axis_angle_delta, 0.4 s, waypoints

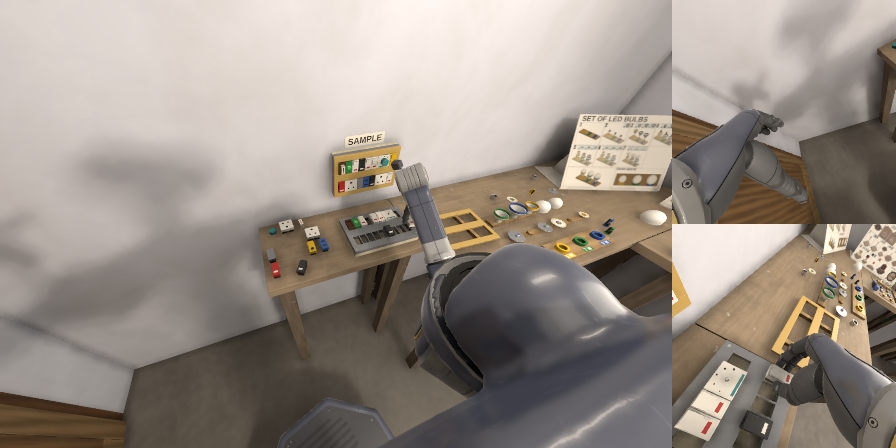R 408 -561 66, 22 7 -97, -27 -95 -13, 17, tips 15 31 125, 24 63 126, 6 63 126, -10 43 56, -22 42 51. L 390 321 314, 0 0 -100, -100 0 0, 96, tips 15 12 123, 21 -106 124, 4 -106 125, -13 -107 122, -28 -104 102. Base. Head -35 45. Camera 100 -47 587, 59 -40 -70, -57 -82 0

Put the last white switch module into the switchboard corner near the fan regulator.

right position: 0.1 0.1 -0.5; rotation: -0.82 -0.53 0.20 0.2; gripper: 0.2; thumb: 0.2 1.8 -0.7; index: -0.1 -0.9 -0.3; middle: 0.0 -0.9 -0.3; ring: 0.0 0.0 0.0; little: 0.1 -0.1 0.1
left position: 0.0 0.0 0.0; rotation: 0.68 -0.73 -0.02 0.1
base: 0.0 0.0 0.0
